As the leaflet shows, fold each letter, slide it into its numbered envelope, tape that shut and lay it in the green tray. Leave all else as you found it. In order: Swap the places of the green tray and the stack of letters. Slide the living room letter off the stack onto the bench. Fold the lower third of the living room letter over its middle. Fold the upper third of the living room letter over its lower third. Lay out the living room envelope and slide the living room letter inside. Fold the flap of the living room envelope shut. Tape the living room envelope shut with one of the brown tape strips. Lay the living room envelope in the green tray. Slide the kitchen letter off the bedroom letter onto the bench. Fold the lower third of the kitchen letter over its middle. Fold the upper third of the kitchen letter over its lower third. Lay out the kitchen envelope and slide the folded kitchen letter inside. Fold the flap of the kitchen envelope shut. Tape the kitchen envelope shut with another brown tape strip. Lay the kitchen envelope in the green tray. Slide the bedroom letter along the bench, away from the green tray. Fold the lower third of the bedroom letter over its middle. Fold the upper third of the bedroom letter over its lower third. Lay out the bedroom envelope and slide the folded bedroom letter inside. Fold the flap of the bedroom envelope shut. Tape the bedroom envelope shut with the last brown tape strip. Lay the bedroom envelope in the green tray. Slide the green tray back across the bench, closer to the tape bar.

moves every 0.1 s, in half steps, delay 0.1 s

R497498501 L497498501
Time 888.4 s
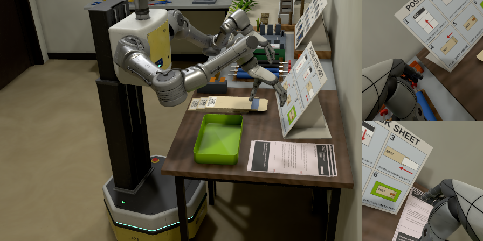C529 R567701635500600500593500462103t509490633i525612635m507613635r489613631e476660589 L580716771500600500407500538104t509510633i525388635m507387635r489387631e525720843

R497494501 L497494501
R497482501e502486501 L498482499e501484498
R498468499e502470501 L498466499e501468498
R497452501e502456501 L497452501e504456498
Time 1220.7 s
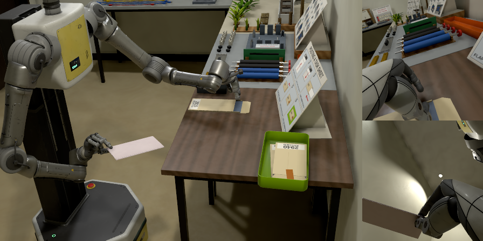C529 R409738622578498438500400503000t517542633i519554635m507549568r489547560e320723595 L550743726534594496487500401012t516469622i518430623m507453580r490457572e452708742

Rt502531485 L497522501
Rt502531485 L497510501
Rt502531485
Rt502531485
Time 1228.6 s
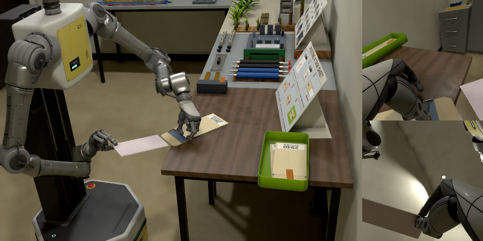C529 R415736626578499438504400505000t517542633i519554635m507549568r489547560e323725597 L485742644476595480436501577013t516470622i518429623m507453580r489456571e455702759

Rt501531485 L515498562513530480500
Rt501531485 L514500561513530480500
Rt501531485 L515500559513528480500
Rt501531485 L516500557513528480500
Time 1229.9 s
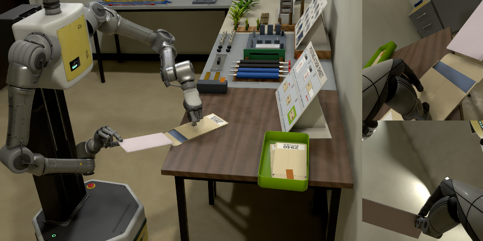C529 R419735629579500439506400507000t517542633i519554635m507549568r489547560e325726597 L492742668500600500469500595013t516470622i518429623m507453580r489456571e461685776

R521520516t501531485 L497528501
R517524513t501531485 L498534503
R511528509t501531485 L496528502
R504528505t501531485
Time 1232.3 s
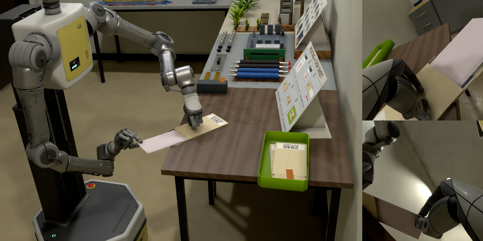C529 R438746642580498440502400505000t517542633i518555635m507549568r489547560e346732614 L492747668500600499469501595005t517465620i519434621m507453577r489456569e459688775

R554504534503500495500t500531485
R552502533t500532485
R549502531503500499500t500532485
R538502526t500531485
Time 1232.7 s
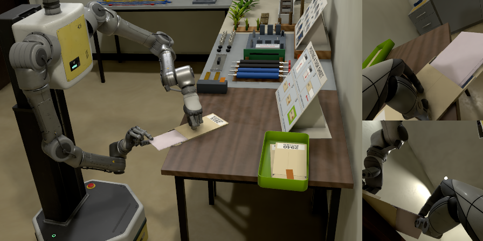C529 R447747648580496440497400503000t517542633i518554635m507549568r489547560e358732624 L492747668500600499469501595005t517465620i519434621m507453579r489456570e459688775

R520500513t500532485
Rt500532484
Rt500532484
Rt500532484
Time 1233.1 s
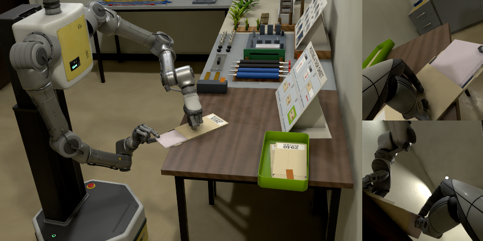C529 R454747653580496440497400502000t517542633i518554635m507549568r489547560e364732628 L492747668500600499469501595005t517465620i519434621m507453579r489456570e459688775

Rt500532485
Rt500532485
Rt500532484
R499500497t500532484
Rt500532484
Rt500532484
Rt500532484
R498500499501500498500t499526488i504476487
Rt499510497i501490496
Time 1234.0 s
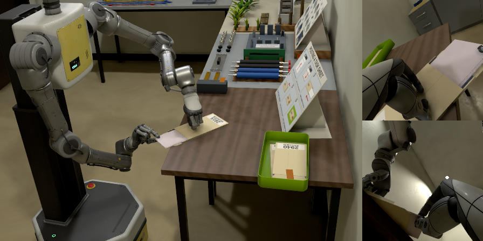C529 R454748652580497440497400502000t517542633i518554635m507549568r489547560e364732628 L492747668500600499469501595005t517465620i519434621m507453579r489456570e459688775

R498498499t500499500i499500500
Ri500501500
hold
Rt500500499i500501499
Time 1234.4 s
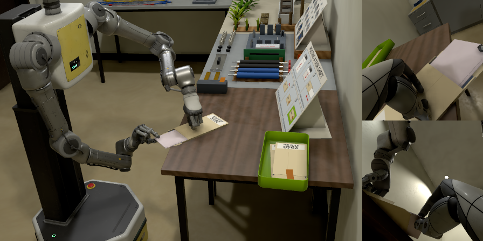C529 R454748652580496440496400501000t517539634i518556635m507549568r489547560e364732628 L492747668500600499469501595005t517465620i519434621m507453579r489456570e459688775

Rt500498499i500502499
Rt499494500i499508500m500500502r500499503
Rt498490501i498514501m500498507r500498506
Rt498490501i498513501m500499505r500497507
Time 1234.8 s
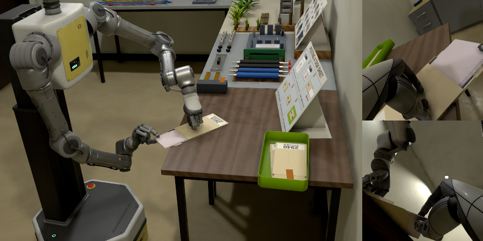C529 R454748652580496440496400501001t516537633i518559634m507549568r489546561e364732628 L492747668500600499469501595005t517465620i519434621m507453579r489456570e459688775

Rt499495501m500499507r500498507
Rm500501504
Rm500501504r500500503
Rm500500502
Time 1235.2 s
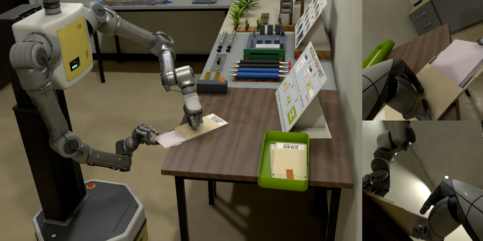C529 R454748652580496440496400501015t515528634i516572635m507547576r489543570e364732628 L492747668500600499469501595005t517465620i519434621m507453579r489456570e459688775

Rm500500502
hold
R497500498500498500500m500500502
R487498487502488508500
R477498473505476518500
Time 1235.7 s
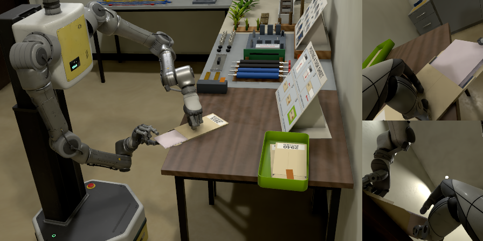C529 R454748652581497441497400501015t515529634i516573635m507548579r489543571e363732627 L492747668500600499469501595005t517465620i519434621m507453579r489456570e459688775

R469498466505468522500
R469498466507464523500e430492398
R477502473507462523500
R487510480507464523500
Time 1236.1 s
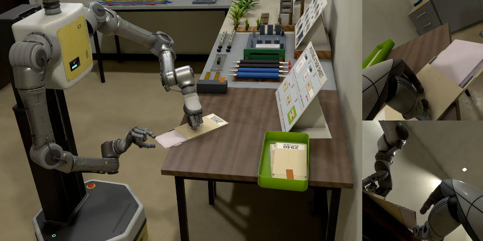C529 R449748647590511458512401498015t515529634i516573635m507548580r489543571e350732609 L492747668500600499469501595005t517465620i519434621m507453579r489456570e459688775

R495512482507464523500
R500512486508464521500
R515506495506468520500
R532500509505470518500 L498510503
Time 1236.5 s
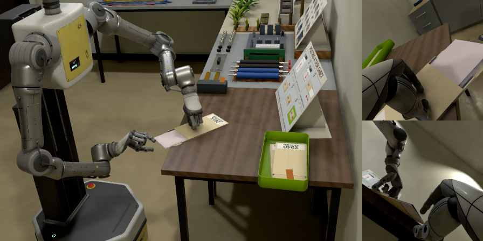C529 R448751645594529483529404498015t515529634i516572635m507548580r489543571e344727591 L492747668500600499469501595005t517465620i519434621m507453579r489456570e459688775

R545494519505474515500
R547494523505478515500
R548494526504486509500
R547496527
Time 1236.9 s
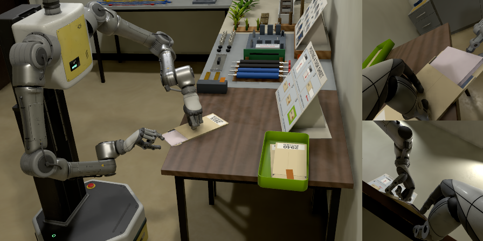C529 R458751649591542503542409501015t515529634i516573635m507548580r489543571e351724583 L492747668500600499469501595006t517465620i519434621m507453579r489456570e459688775

R547496527
R541496526
R518486509
R495472490499500502500
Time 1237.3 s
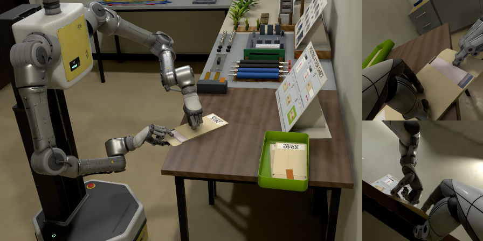C529 R467751654591542504542409502015t515529634i516573635m507548580r489543571e359725587 L492747668500600499469501595006t517465620i519434621m507453579r489456570e459688775

R486460484
R494454491500500504500
R506454502500500512500
R515456507499500521500
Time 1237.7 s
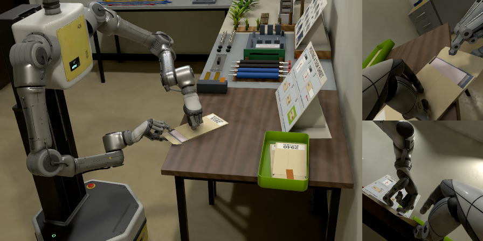C529 R465744652590544504544410502015t515528635i516573635m507548580r489543571e356724584 L492747668500600499469501595006t517465620i519434621m507453579r489456570e459688775

R522460509499502528500
R527466513498502532500
R526478514498500532500t500503499
R525488513498500532500
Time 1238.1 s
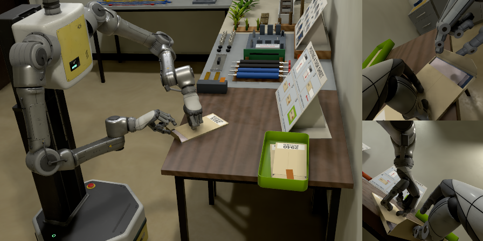C529 R470736654578563503563422503017t515527635i516573635m507548580r489543571e352727591 L492747668500600499469501595006t517465620i519434621m507453579r489456570e459688775

R524496511499500535500
R523502512498500537500
R522510514497500527500
R521518516499500513500
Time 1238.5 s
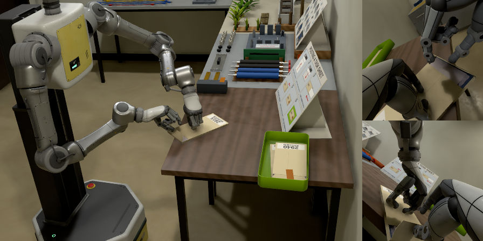C529 R475737657560580503580440504015t515529634i516573635m507548580r489543571e359729597 L492747668500600499469501595006t517465620i519434621m507453579r489456570e459688775

R517524511
R510524506
R503518502
Rt500498501
